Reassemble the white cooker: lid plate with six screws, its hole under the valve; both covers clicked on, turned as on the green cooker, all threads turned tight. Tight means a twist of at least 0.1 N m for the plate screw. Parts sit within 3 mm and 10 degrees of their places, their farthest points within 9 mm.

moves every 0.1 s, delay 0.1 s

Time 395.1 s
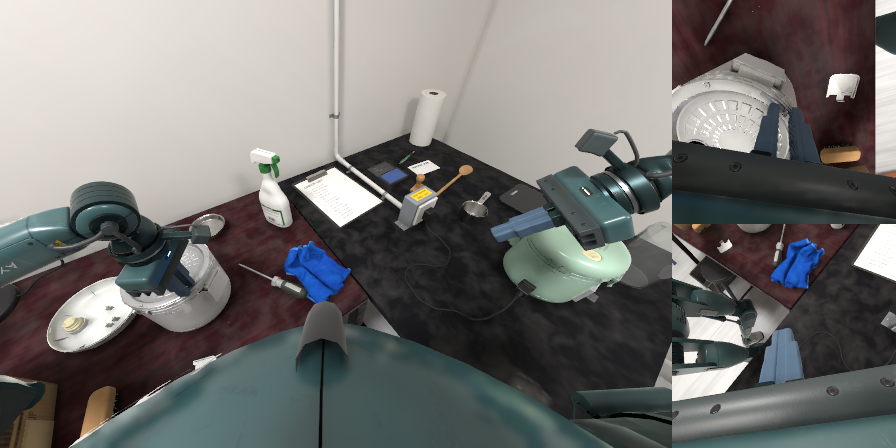C547 R563571313430571510514501599000e630536239 L421605307500600500516500401012e365556257 E498547

L500500500500444500500
L500500500500444500500
L500500500501444500500
L500500500501444500500e499498499
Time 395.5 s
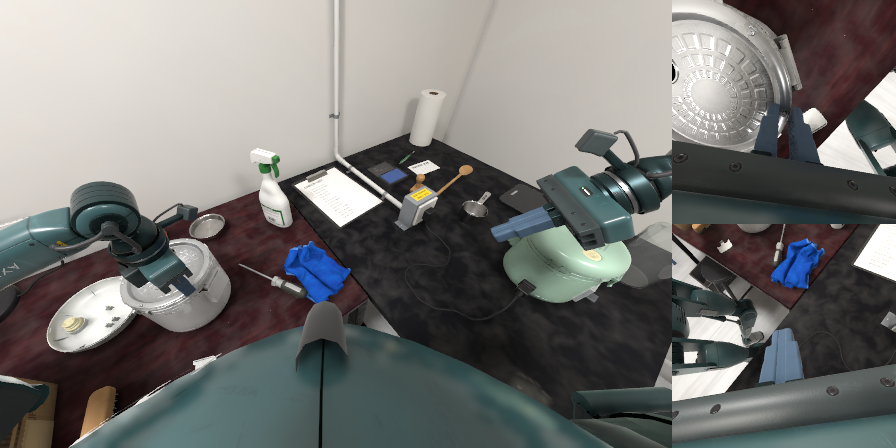C547 R563571313430571510514501599000e630536239 L421605307500600500584500446012e366558257 E498547

L500500500500444500500
L500500500500444500500
L500500500500444500500
L500500500501445500500
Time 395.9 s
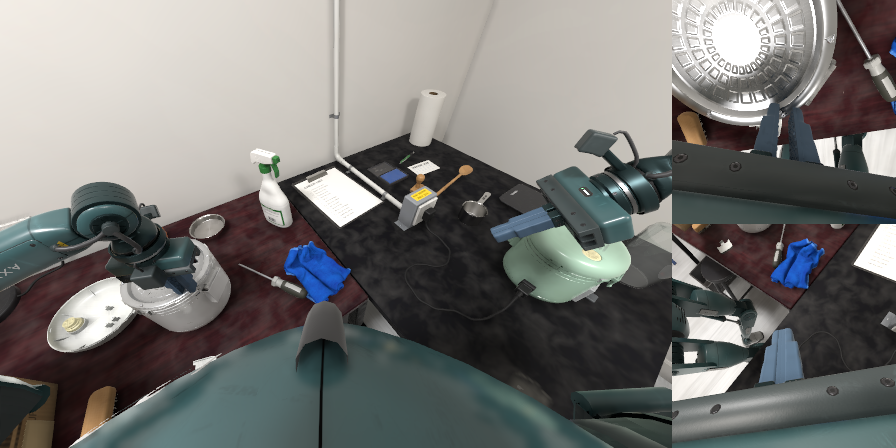C547 R563572313430571510514501599000e630536239 L421605307500600500596500527012e366558257 E498547

L500500500501444500500
L500500500501444500500
L500500500500444500500
L500500500500444499500
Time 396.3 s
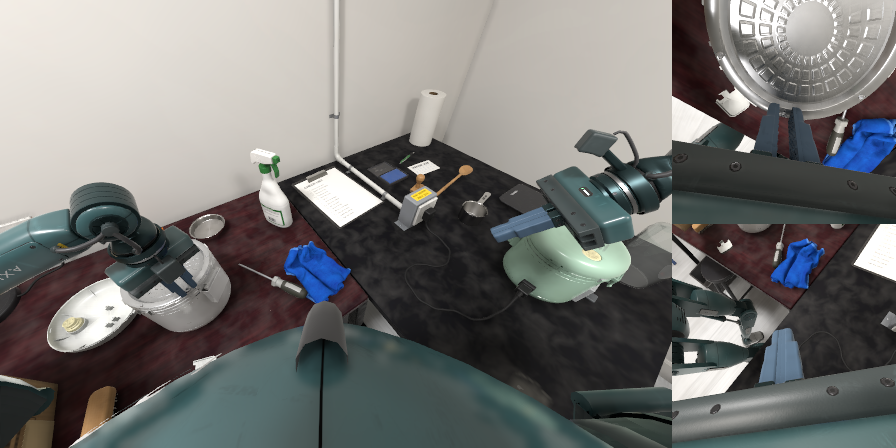C547 R563571313430571510514501599000e630536239 L421605307500600500545500589012e366559256 E498547

L500500500500444499500
L500500499500445500500
L500500500500457500500
L500501500500479500500
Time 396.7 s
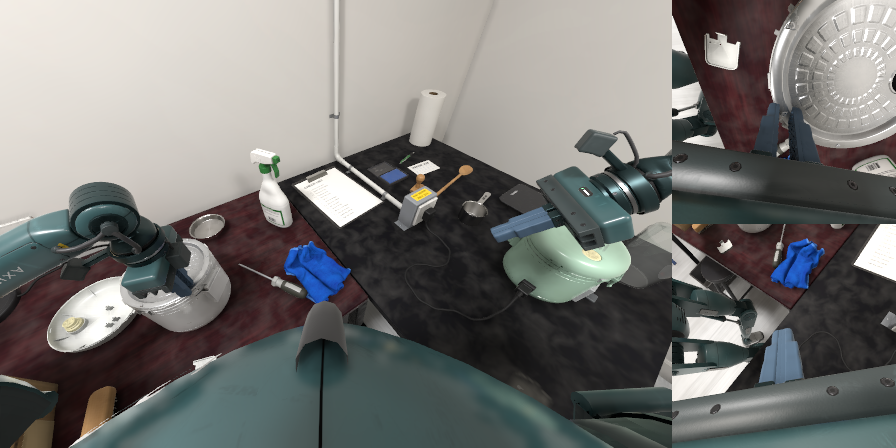C547 R563571313430571510514501599000e630536239 L421605306500600500466500594012e367561256 E498547

L500500500500494500500
hold
hold
L500500500500501500488
hold
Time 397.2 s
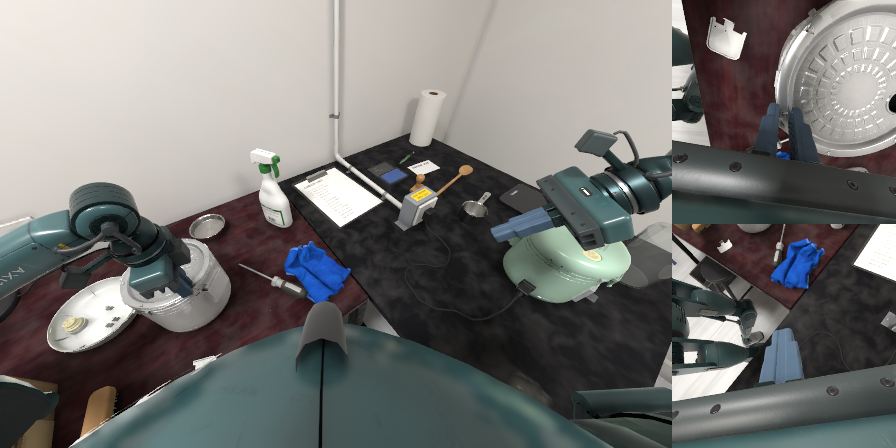C547 R563571313430571510514501599000e630536239 L421605306500600500455500589012e367562256 E498547

hold
hold
hold
hold
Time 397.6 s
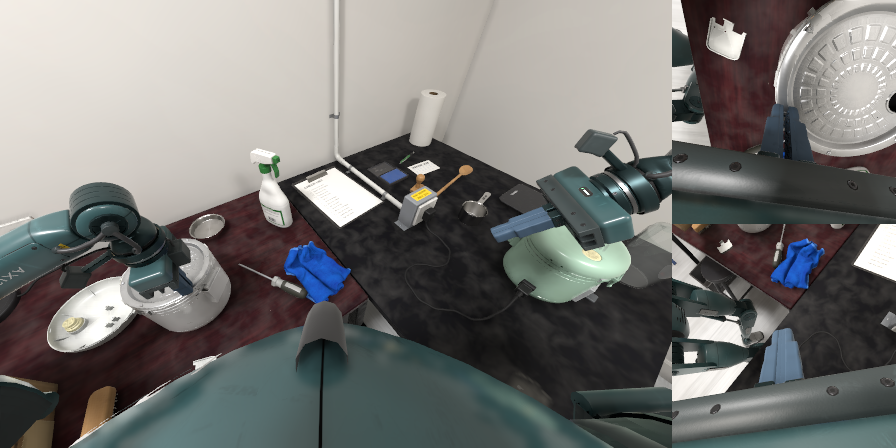C547 R563571313430571510514501599000e630536239 L421605306500600500456500590004e367562256 E498547

L500500500500512500500
L500500500500534500500
L500500500500550500500
L500500500500555500500
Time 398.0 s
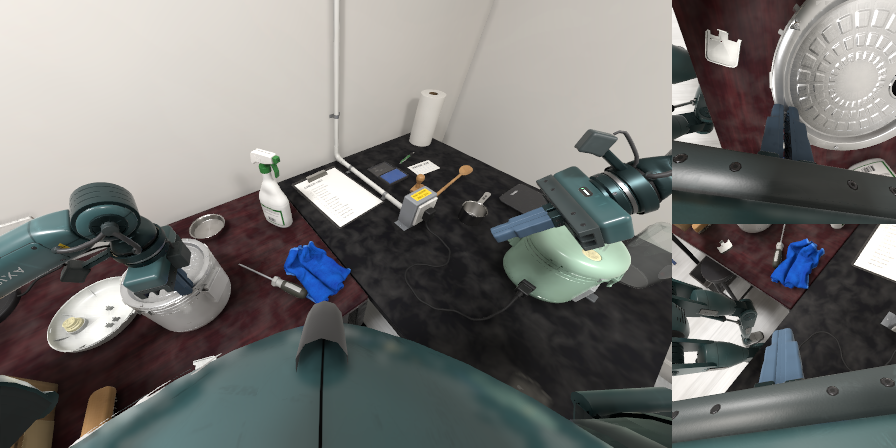C547 R563571313430571510514501599000e630536239 L421605307500600500478500598004e367561256 E498547

L500500500500556501500
L500500500500556501500
L500500500500556500500
L500500500499556500500
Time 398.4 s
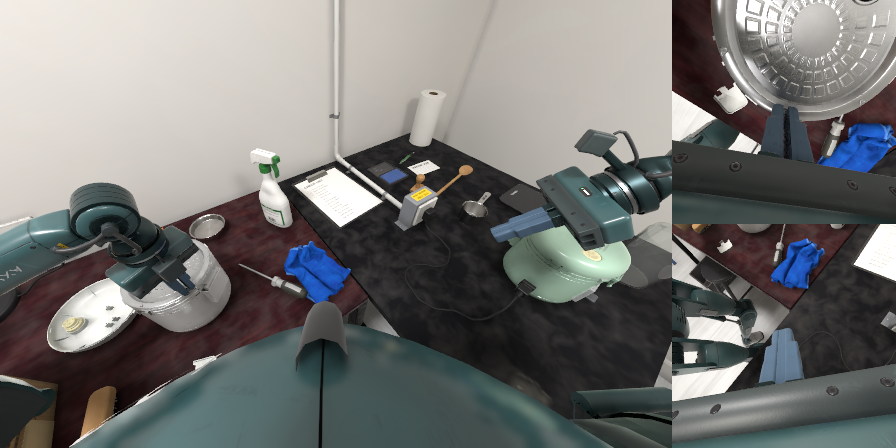C547 R563571313430571510514501599000e630536239 L421605306500600500557500582004e366560256 E498547

L500500500499557500500
L500500500500556500500
L500500500500556500500
L500499500500556500500
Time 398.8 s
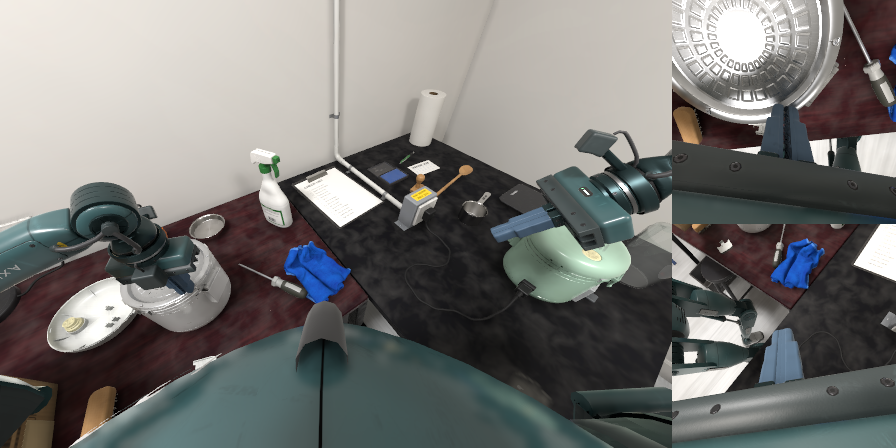C547 R563571313430571510514501599000e630536239 L421605306500600500599500512004e366558256 E498547

L500499500500556500500
L500499500500556500500
L500499500500557500500
L500499500500556501500
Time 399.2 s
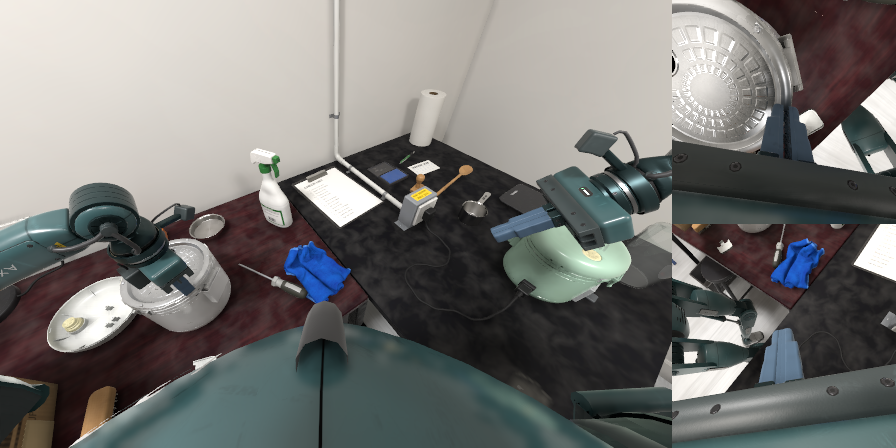C547 R563571313430571510514501599000e630536239 L421605306500600500576500435004e366557256 E498547

L500499500500556501500
L500499500500556500500
L500499500499556500500
L500499500499556501500
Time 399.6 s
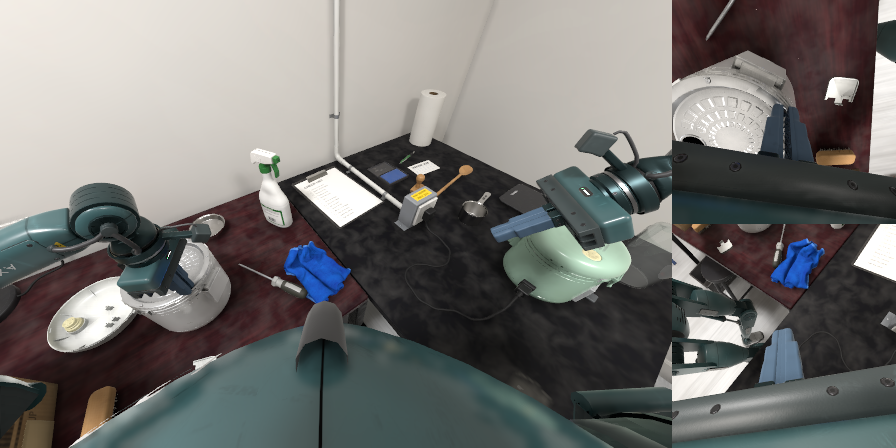C547 R563571313430571510514501599000e630536239 L421605306500600500502500400004e365556256 E498547

L500499500500556500500
L500499500500556500500
L500499500500556501500
L500499500500557501500
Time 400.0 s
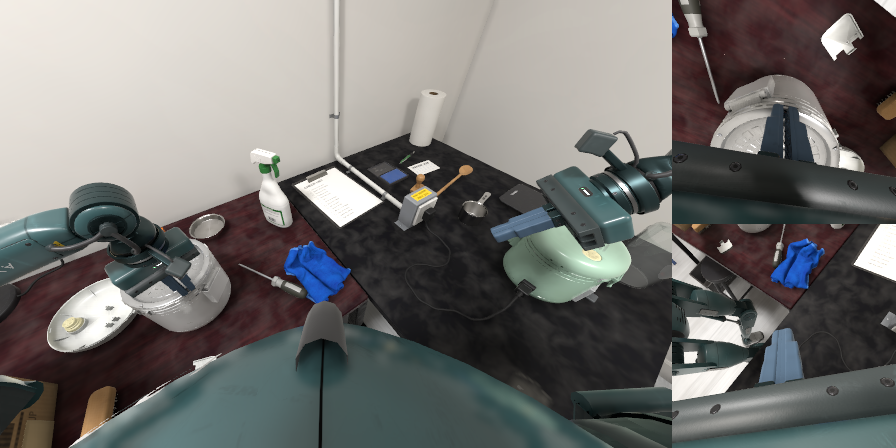C547 R563571313430571510514501599000e630536239 L421605306501600500427500431004e365555257 E498547

L500499500500557500500
L500499500500556500500
L500499500500556501500
L500499500500557501500
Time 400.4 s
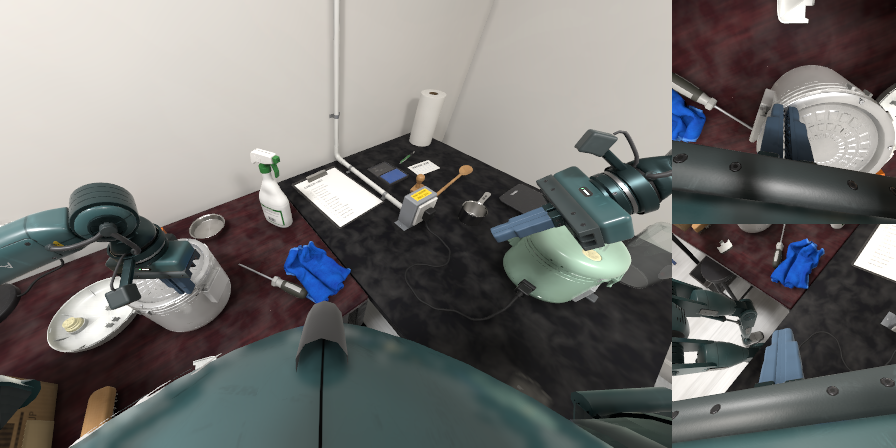C547 R563571313430571510514501599000e630536239 L421605306501600500400501508004e365554257 E498547

L500499500500544500510
L500499500500522500508
hold
hold
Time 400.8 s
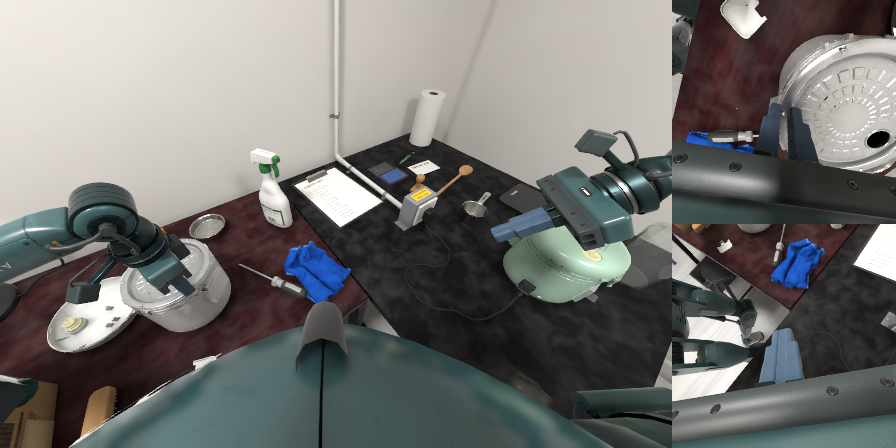C547 R563571313430571510514501599000e630536239 L421605306500600500423500564012e365554257 E498547

L500501500500487500500
L500501500500465500500
L500500500500449500500
L500500500500444499500e500499500
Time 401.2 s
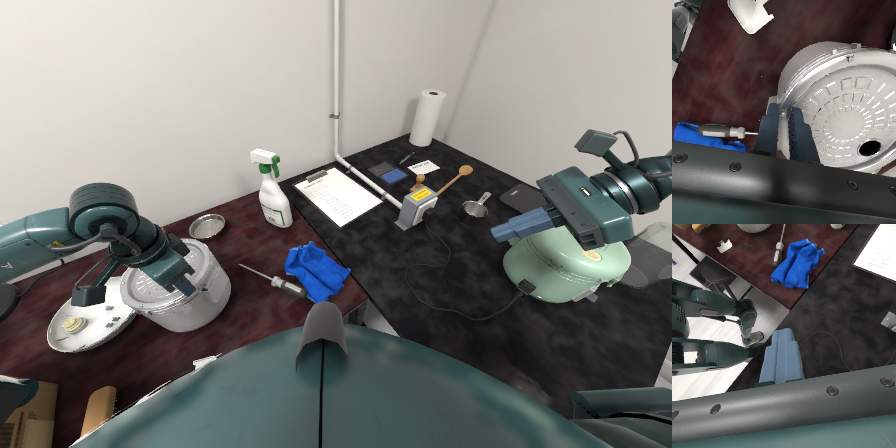C547 R563571313430571510514501599000e630536239 L421605306500600500410500544012e365554257 E498547

L500500500500444499500
L500500500500444500500
L500500500500445500500
L500500500501444500500
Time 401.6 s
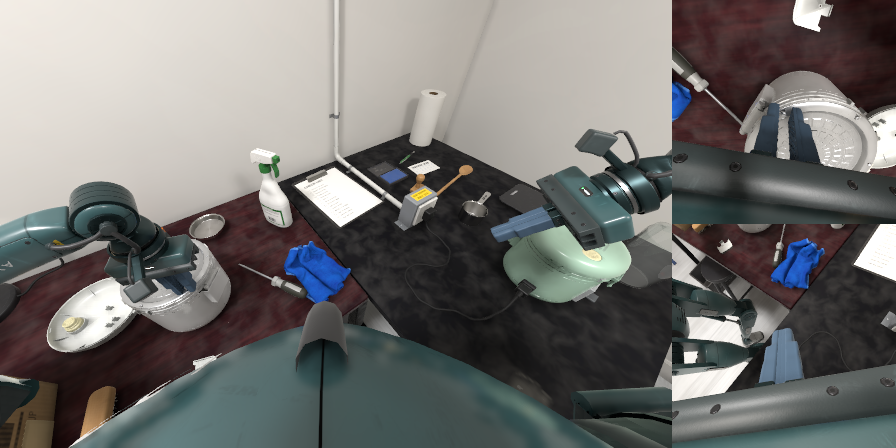C547 R563571313430571510514501599000e630536239 L421605306500600500407500463012e365554257 E498547

L500500500501444500500
L500500500500444500500
L500500500500444500500
L500500500500444500500
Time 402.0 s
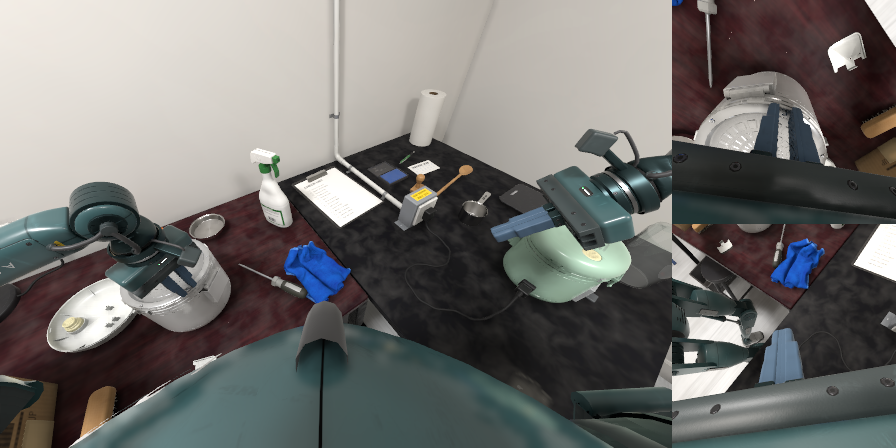C547 R563571313430571510514501599000e630536239 L421605307500600500465500406012e365556257 E498547

L501500500501445500500
L501500500501444500500
L500500499501444499500e500497499
L499500500500444499500
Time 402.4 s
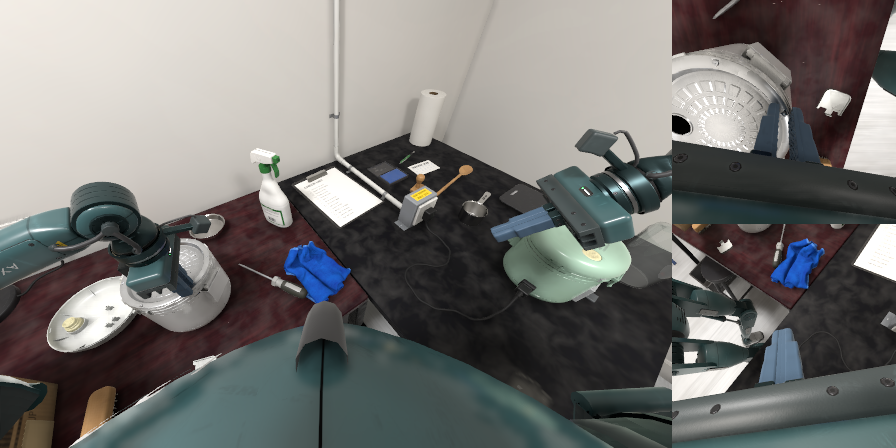C547 R563571313430571510514501599000e630536239 L422605307500600500546500411012e366557257 E498547

L500500500500444500500
L500500500500444500500
L500500500501444500500
L500500500500444500500
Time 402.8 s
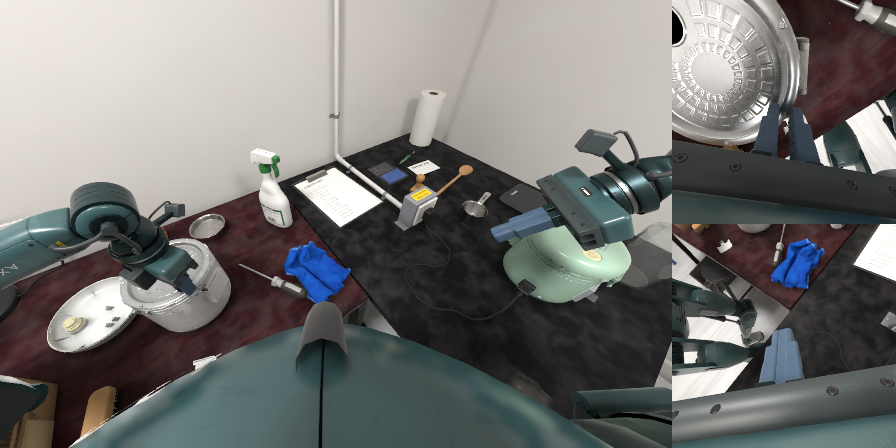C547 R563571313430571510514501599000e630536239 L421605306500600500597500475012e366557257 E498547

L501500500500445500500
L500500500500444500500
L500500500501444500500
L500500500501444500500
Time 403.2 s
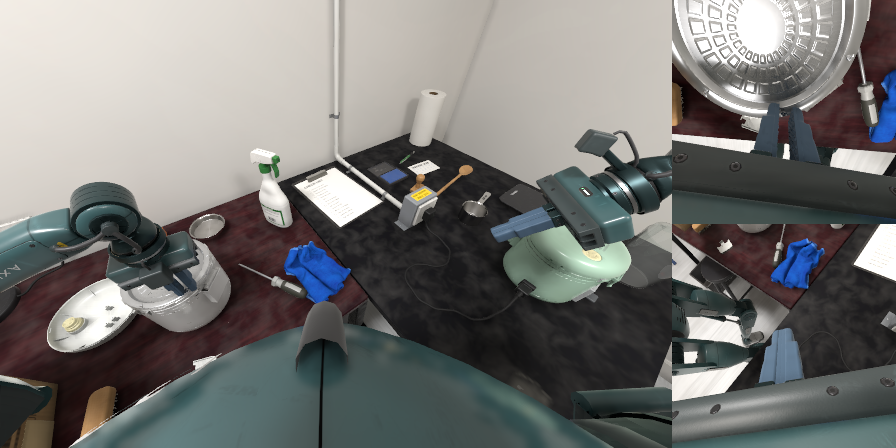C547 R563571313430571510514501599000e630536239 L422605306500600500584500555012e366559257 E498547

L500500500500445500500
L500500500500444500500
L500500500500445500500
L500500500500444500500
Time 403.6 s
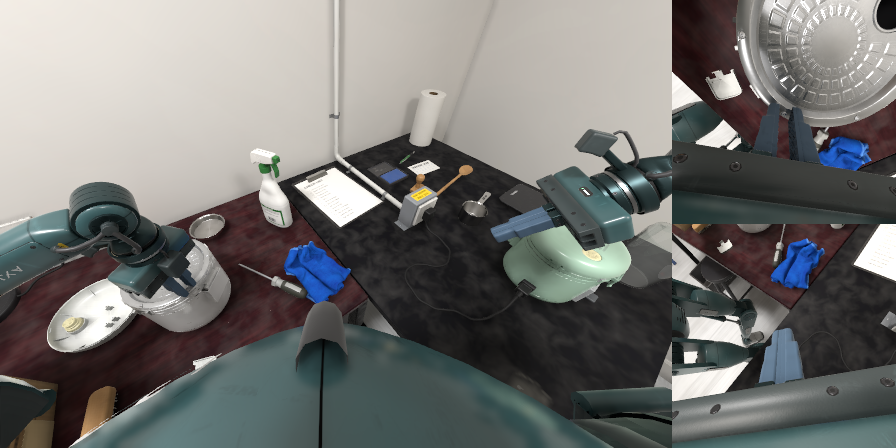C547 R563571313430571510514501599000e630536239 L421605306500600500515500599012e367561256 E498547

L500500500500456500500
L500500500500479500500
L500500500
hold
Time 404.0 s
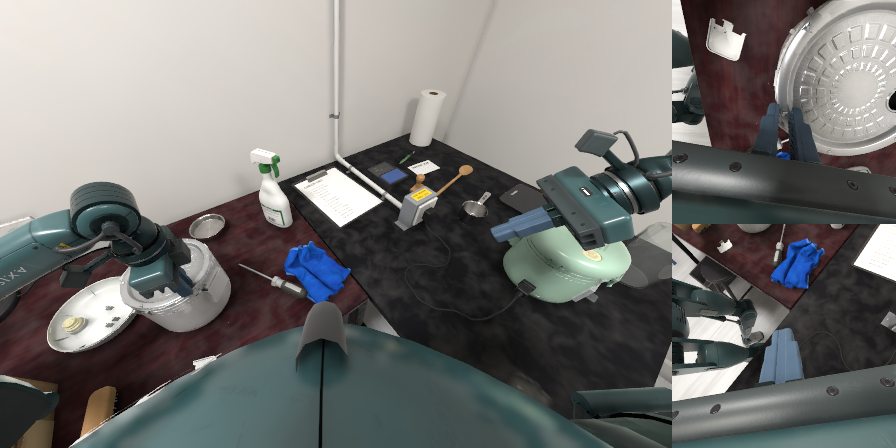C547 R563571313430571510514501599000e630536239 L422605307500600500456500590012e367562256 E498547

hold
L500500500500500500488
L499500499
hold
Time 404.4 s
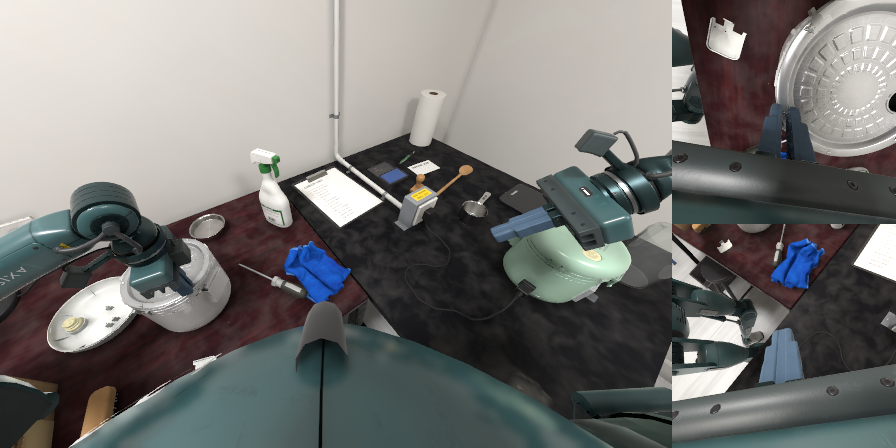C547 R563571313430571510514501599000e630536239 L422605307500600500456500590005e367562256 E498547

hold
L499500500500513500500
L499500500500535500500
L499500500500550500500
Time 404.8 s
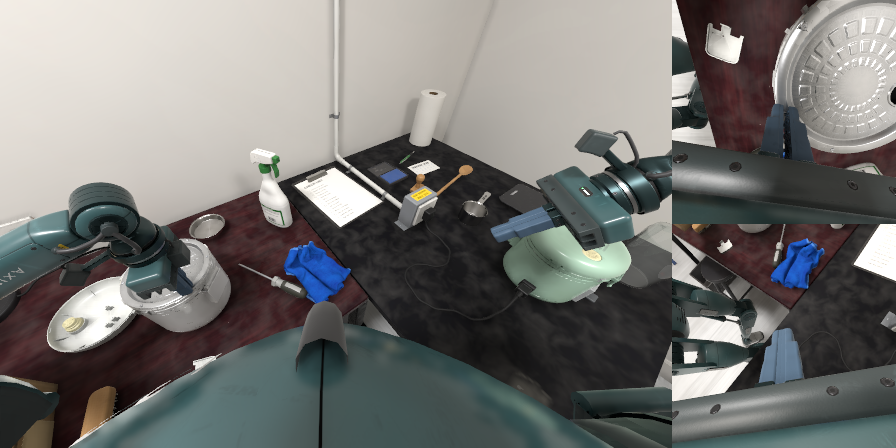C547 R563571313430571510514501599000e630536239 L421605306500600500469500595004e367562256 E498547

L499500500500556501500
L499500500500557501500
L499500500499557500500
L499500500499556500500
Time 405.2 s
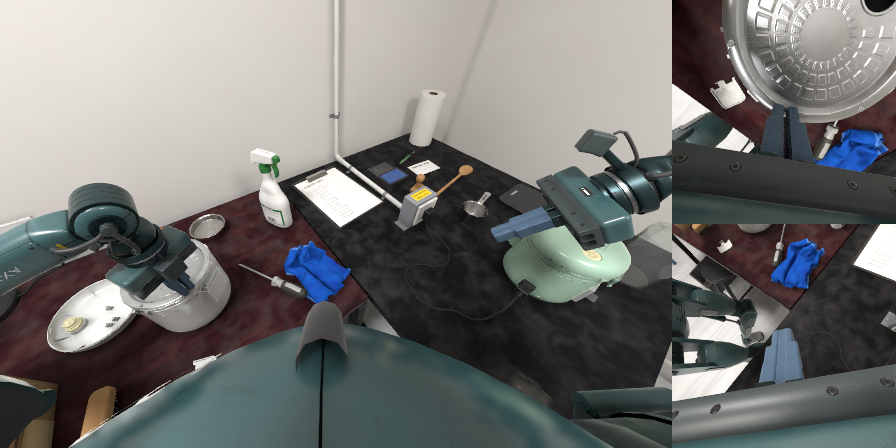C547 R563571313430571510514501599000e630536239 L421605306500600500548500587004e366560256 E498547

L499500500500556501500
L499500501501556501500
L500500501500556500500
L500500501500556500500
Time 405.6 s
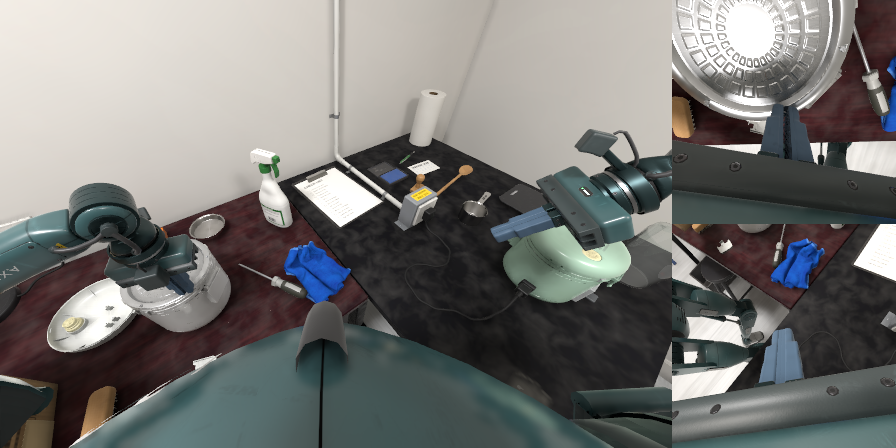C547 R563571313430571510514501599000e630536239 L421605306500600500598500522004e366559256 E498547

L500500501500556500500
L500500501500557500500
L500500501500556500500
L500500501500556500500
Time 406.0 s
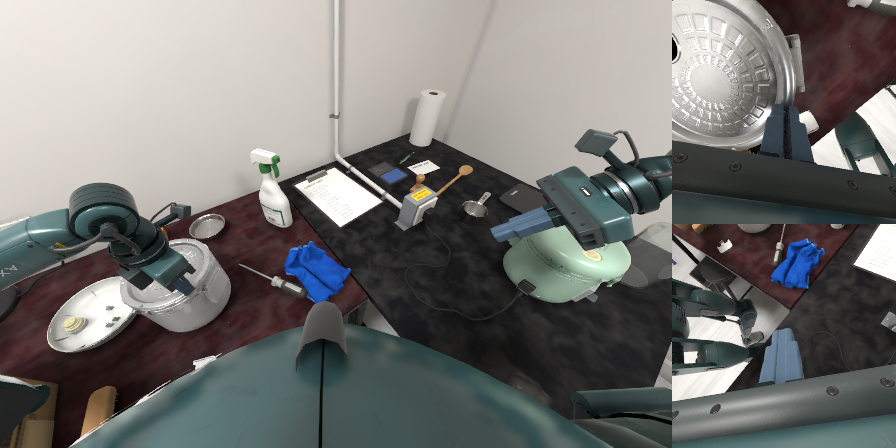C547 R563571313430571510514501599000e630536239 L421605306500600500582500443004e366557256 E498547

L500500501500557500500
L500500500500556500500
L500500500500555500500
L500500500499557500500
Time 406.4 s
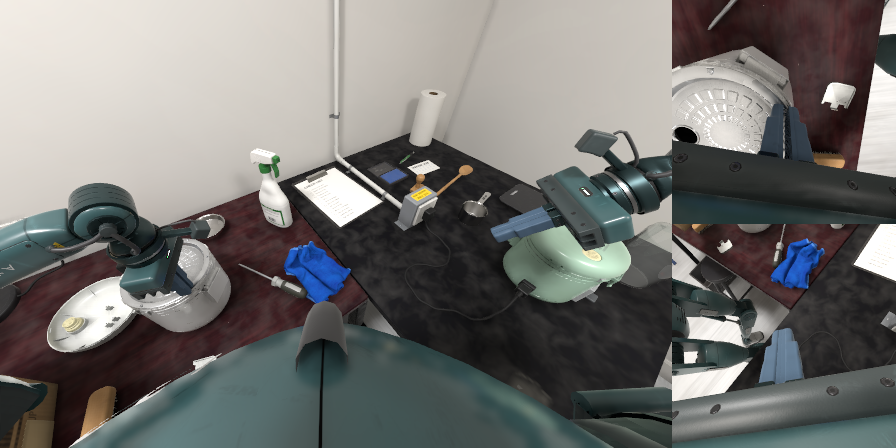C547 R563571313430571510514501599000e630536239 L421605306500600500513500401004e365556256 E498547

L500500500499557501500
L500500500500556500500
L500500500500555500500
L500500500500556500500
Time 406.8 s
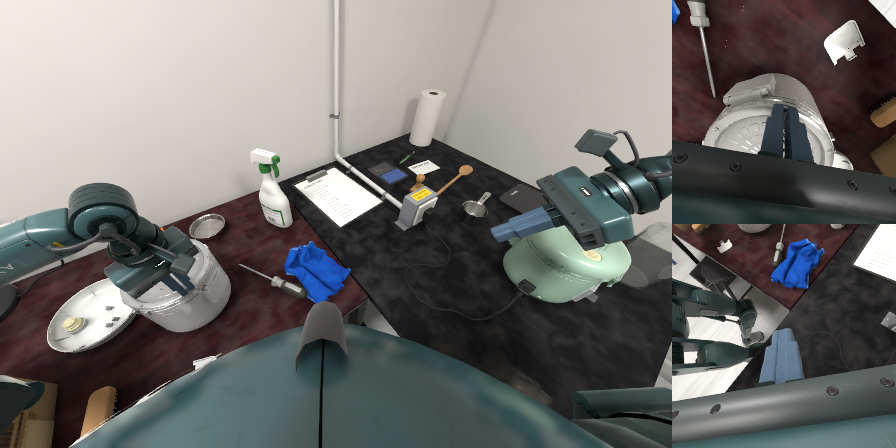C547 R563571313430571510514501599000e630536239 L421605306500600500435500424004e365555256 E498547

L500500500499556500500
L500500500499556500500
L500500500500557501500
L500500500500556501500
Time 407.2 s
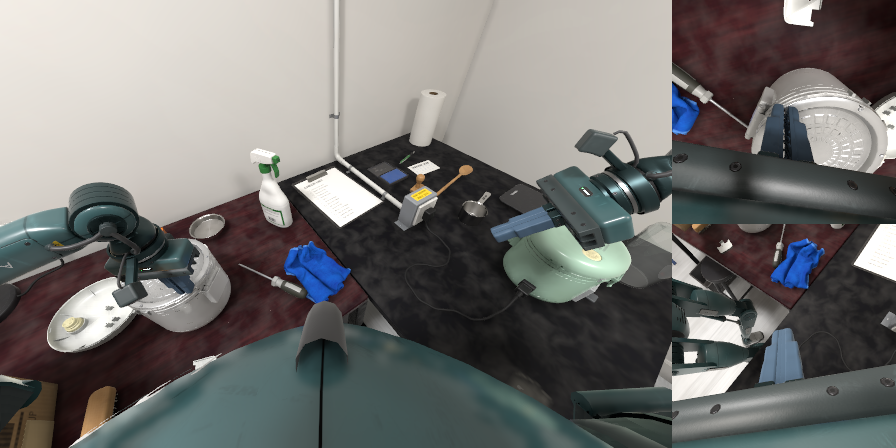C547 R563571313430571510514501599000e630536239 L421605306501600500400501498004e365555257 E498547

L500500500500556500500
L500500500500544500510
L500500500500522501508
hold
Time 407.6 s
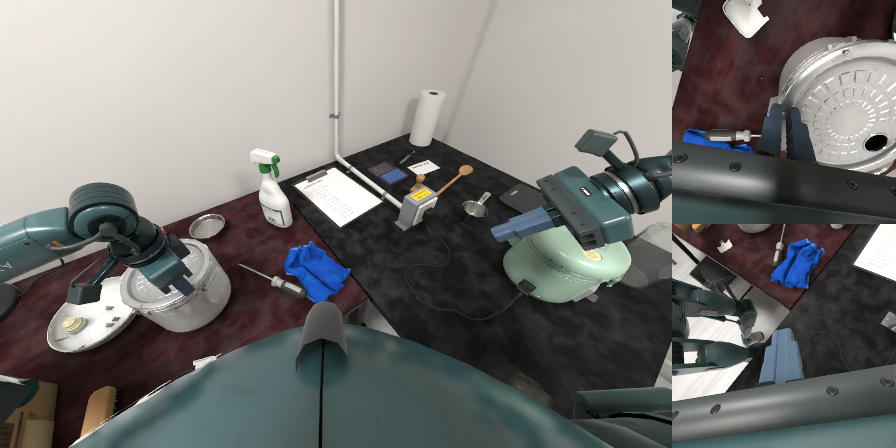C547 R563571313430571510514501599000e630536239 L421605306500600500422500563012e365554257 E498547

L500500500
L500500500500487500500
L500500500500465499500e499497499
L500500500501449499500
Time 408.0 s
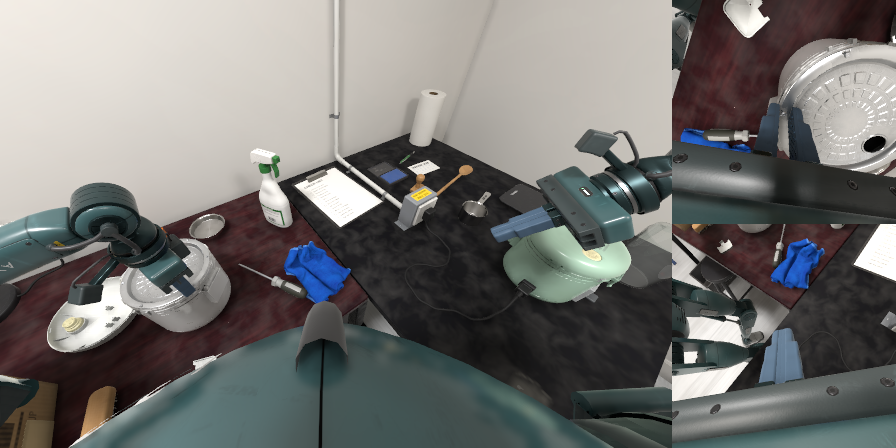C547 R563571313430571510514501599000e630536239 L421605306500600500415500553012e365554257 E498547

L499500500501444500500
L500500500500445500500
L500500500500444500500
L500500500500444500500
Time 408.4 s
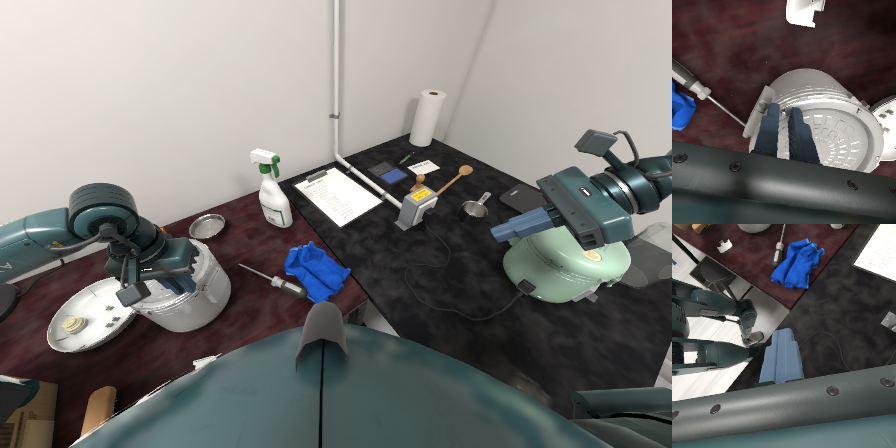C547 R563572313430571510514501599000e630536239 L421605306500600500404500473012e365554257 E498547

L500500500500444500500
L500500500501445499500
L500500500501444500500
L500500500500444500500
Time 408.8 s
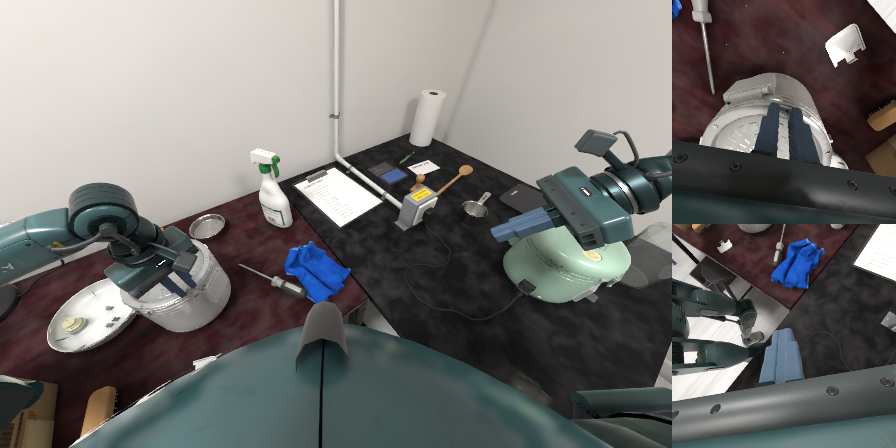C547 R563572313430571510514501599000e630536239 L421605306500600500456500410012e365555257 E498547

L500500500500445500500
L500500500501445500500
L501500500501444500500
L500500500500444499500e500499500
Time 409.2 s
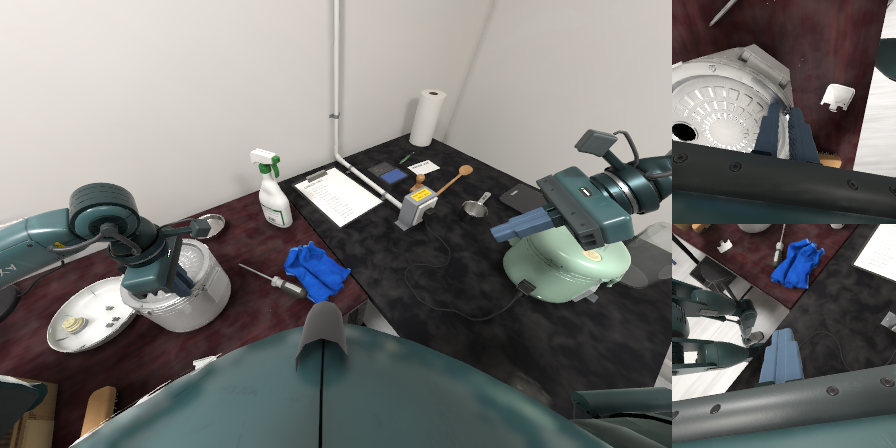C547 R563571313430571510514501599000e630536239 L421605306500600500537500407012e365557257 E498547

L500500500500444499500
L500500500501444500500
L500500500501444500500
L500500500500444500500
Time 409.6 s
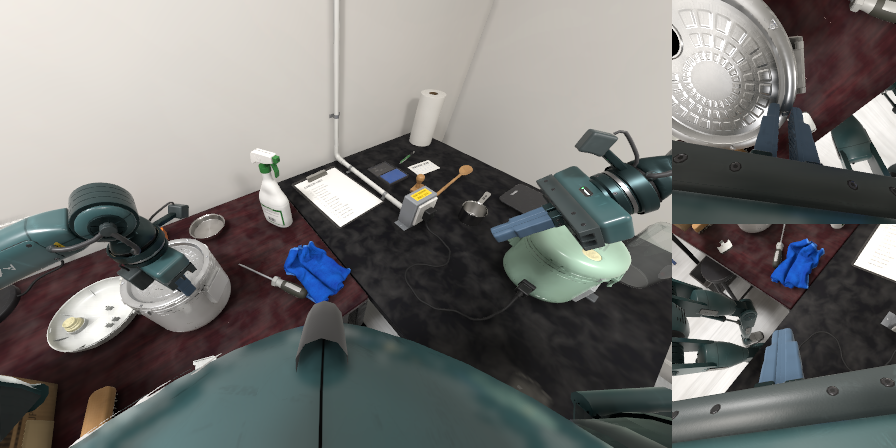C547 R563571313430571510514501599000e630536239 L421605306500600500594500465012e365557256 E498547

L500500500500444500500
L500500500500444500500
L500500500500445500500
L500500500500444500500
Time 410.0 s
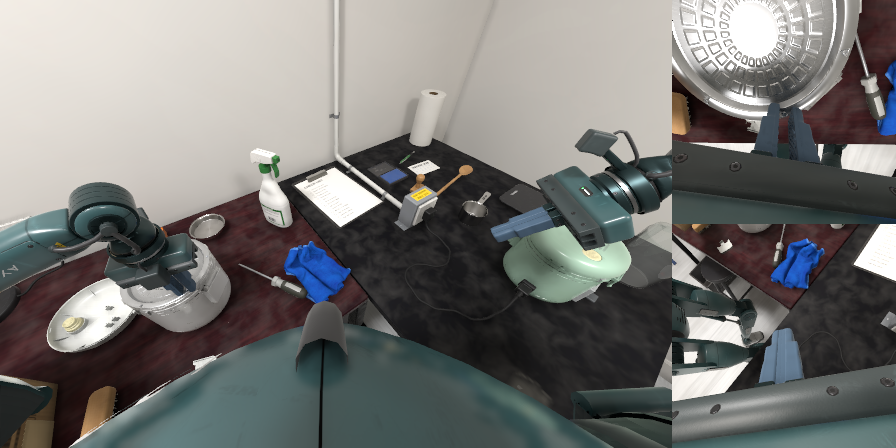C547 R563571313430571510514501599000e630536239 L421605306500600500589500547012e366558256 E498547

L500500500501444500500
L500500500501444500500
L500500500500445500500
L500500500500444500500e500501500
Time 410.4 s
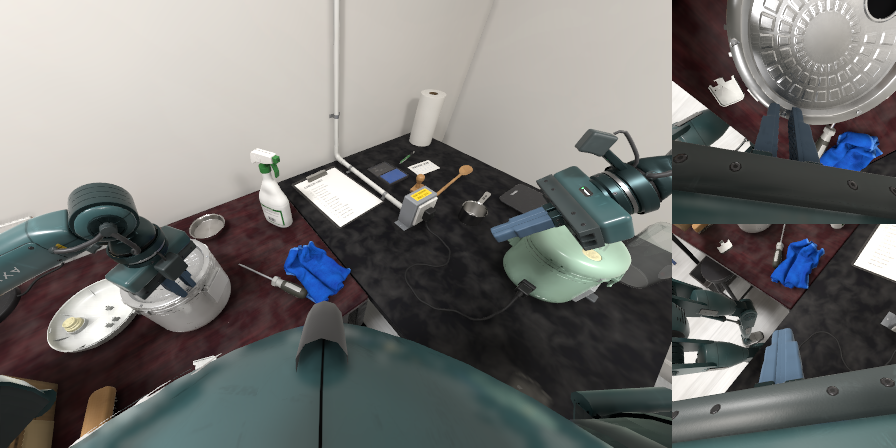C547 R563571313430571510514501599000e630536239 L421605306500600500525500597012e366560256 E498547

L500500500500444500500
L500500500500457500500
L500500500500479500500
hold
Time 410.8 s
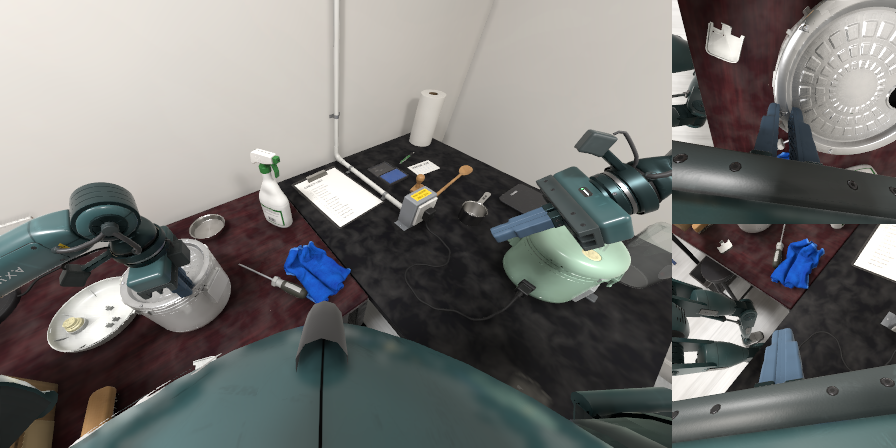C547 R563572313430571510514501599000e630536239 L421605306500600500457500590012e367561256 E498547

hold
L500500500500500500488
L500500499
hold
hold
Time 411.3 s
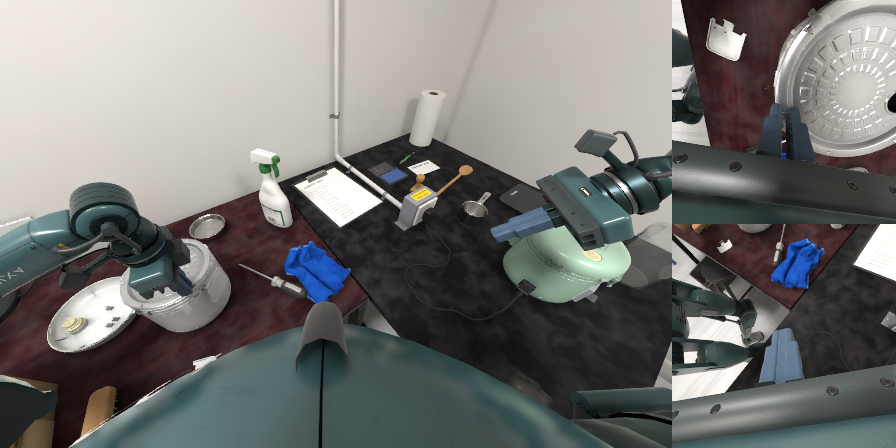C547 R563572313430571510514501599000e630536239 L421605306500600500456500590005e367561256 E498547

L500500499500504500500
L500500499500523500500
L500500499499544500500
L500500500499554500500
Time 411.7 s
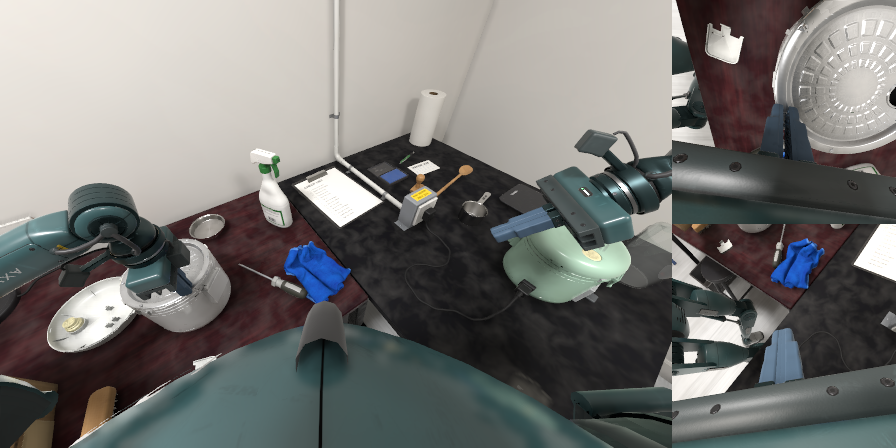C547 R563572313430571510514501599000e630536239 L421605306500600500469500595004e366561256 E498547

L500500500499556500500
L500500499500557500500
L500500499500556500500
L500500499500556500500
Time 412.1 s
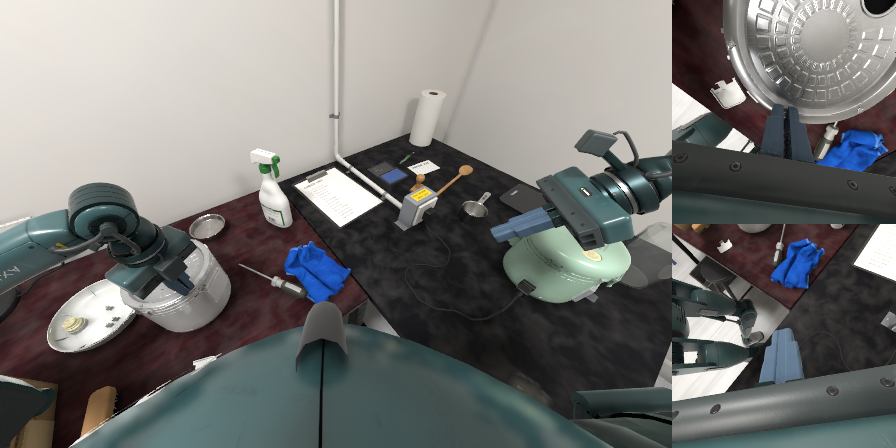C547 R563572313430571510514501599000e630536239 L421605306500600500548500588004e366559256 E498547

L500500500499556500500
L500500500499556501500
L500500500500556501500
L500500500500556500500
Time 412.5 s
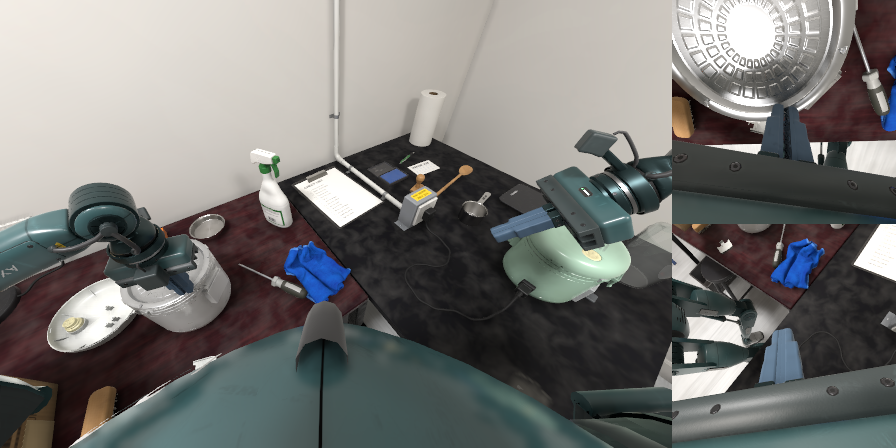C547 R563572313430571510514501599000e630536239 L421605306500600500597500522004e366558256 E498547

L500500500499556500500
L500500500499557500500
L500500500500555500500
L499500500500555500500
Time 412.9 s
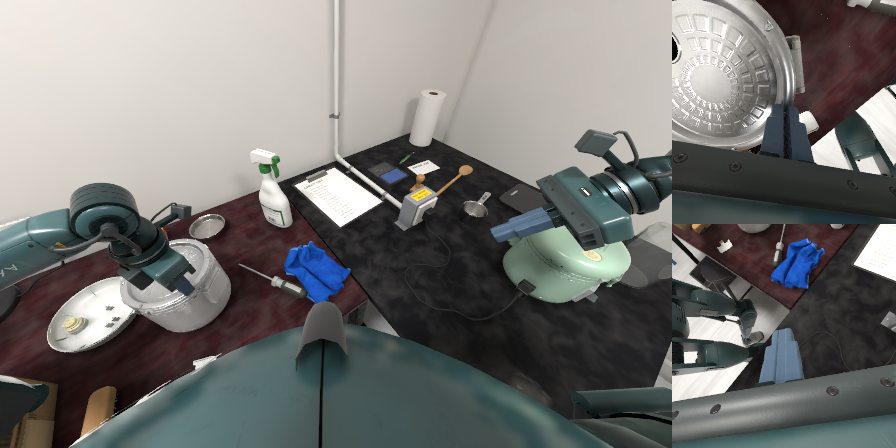C547 R563572313430571510514501599000e630536239 L421605306500600500582500442004e366557257 E498547

L499500500500556500500
L499500500500557500500
L499500500500556501500
L499500500500556501500
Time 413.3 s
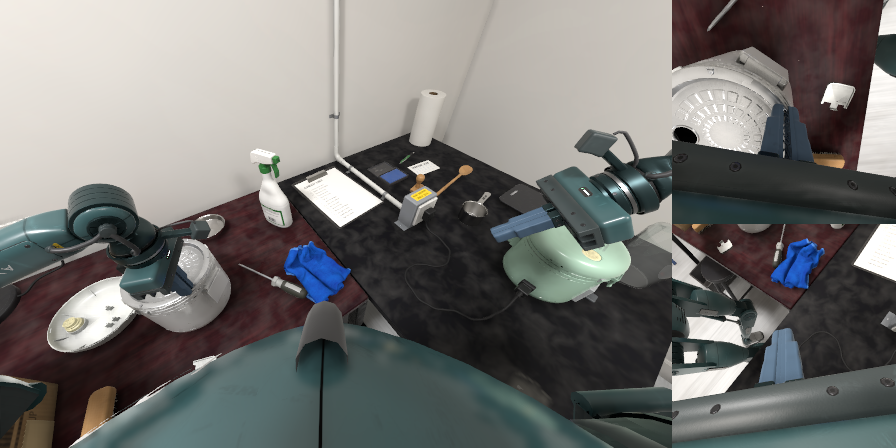C547 R563572313430571510514501599000e630536239 L421605306501600500513500401004e365556256 E498547

L499500500499556501500
L499500501499556500500
L499500501500556500500
L499500501500556501500
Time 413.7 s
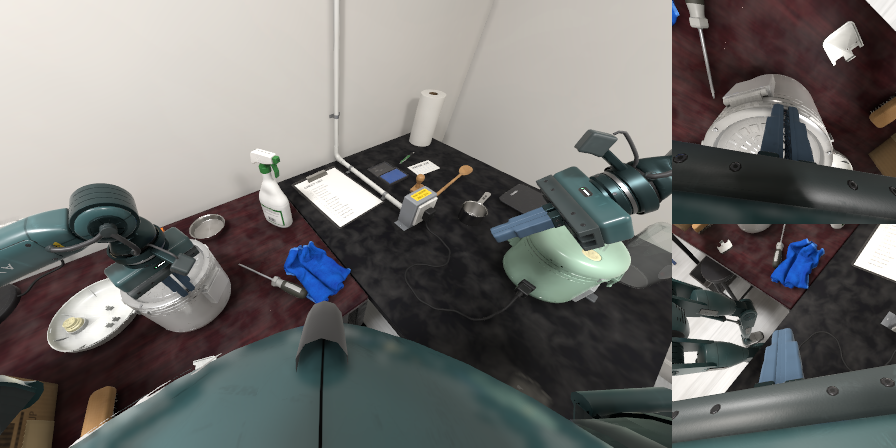C547 R563572313430571510514501599000e630536239 L421605306501600499434500425004e365555257 E498547

L500500501500556501500
L500500501500556500500
L500500501500557500500
L500500501500557501500
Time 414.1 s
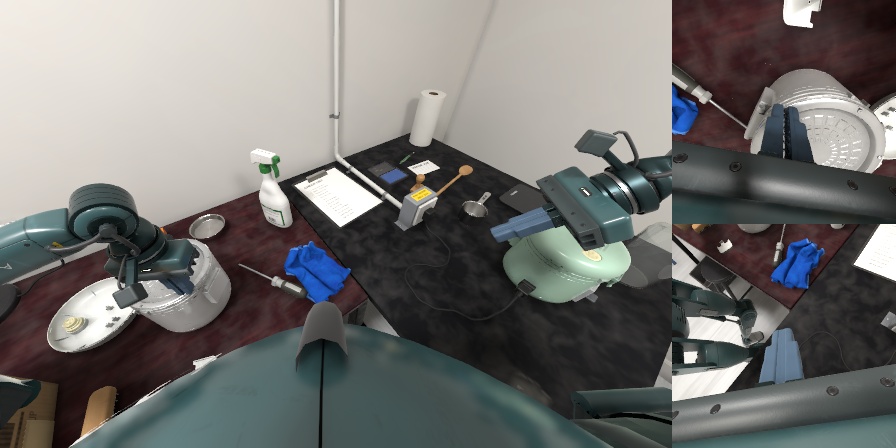C547 R563572313430571510514501599000e630536239 L421605306501600500400501497004e365554257 E498547

L500500501500552501500
L500500501500533500500
L500500501500512500500
hold
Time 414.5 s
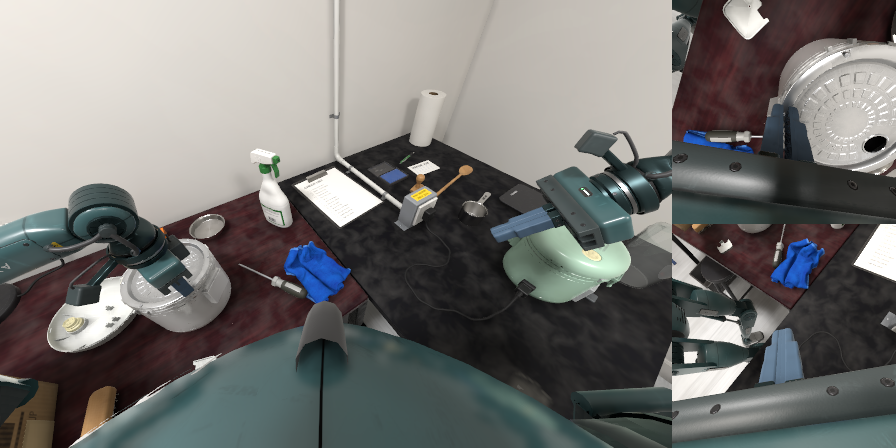C547 R563572313430571510514501599000e630536239 L421605306500600500422501562004e365554257 E498547

hold
L500500501500500500526
hold
hold
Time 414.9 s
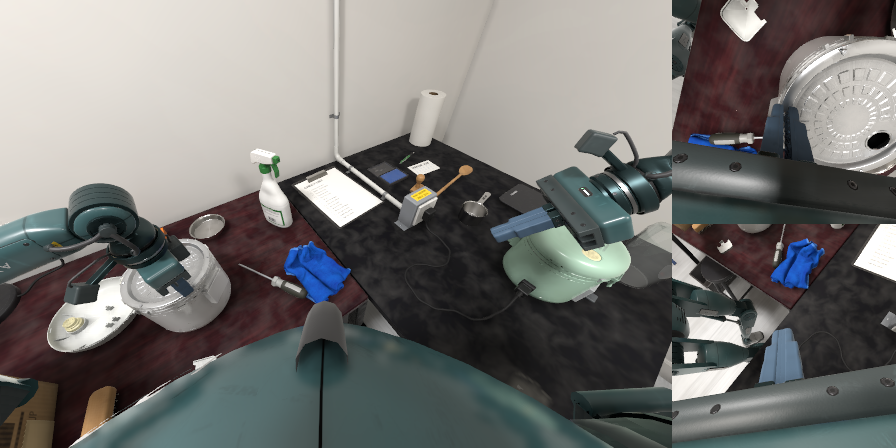C547 R563572313430571510514501599000e630536239 L421605306500600499423501564005e365554257 E498547

hold
hold
hold
L500500500500496500500
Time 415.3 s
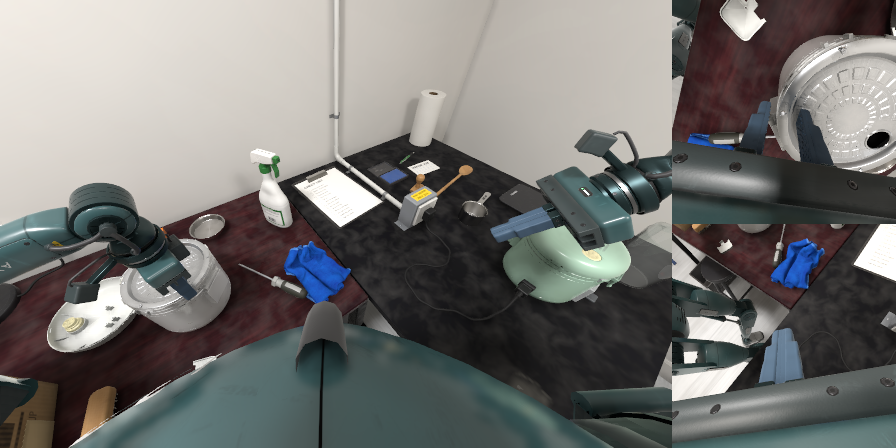C547 R563572313430571510514501599000e630536239 L421605306500600500423500564030e365554257 E498547

L500499500500478500500
L500498500501458500500
L501498500501448500500
L500498500500447500500
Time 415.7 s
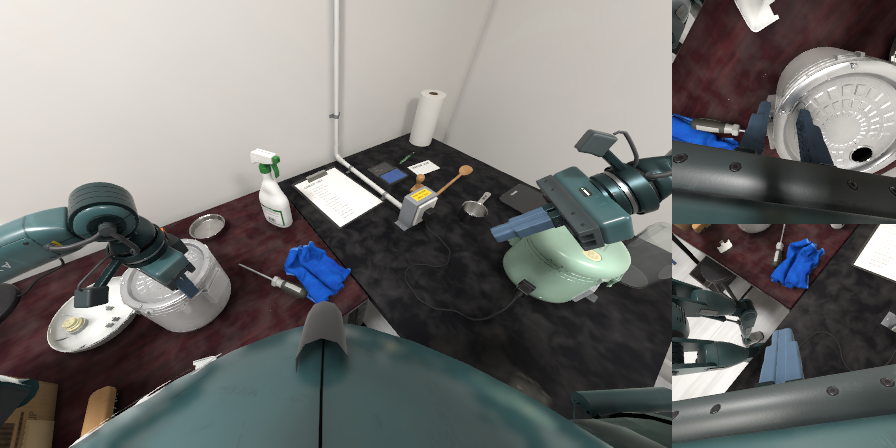C547 R563572313430571510514501599000e630536239 L421605306500600500407500536030e365554257 E498547

L500498500500447500500
L500498500500446500500e499498500
L500498500501446500500
L500495500500449499520
